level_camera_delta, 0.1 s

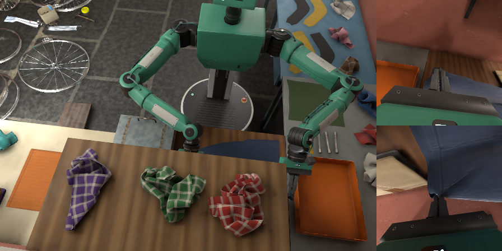R -11 1116 332, -11 59 -80, 99 -1 -14, 2. L 386 1016 254, -12 58 -80, -99 -1 14, 4. Base. Camera 1277, -1 88 47, 100 1 0

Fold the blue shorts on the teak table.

R500500500500500500499 L500500500500500500499 B500500500
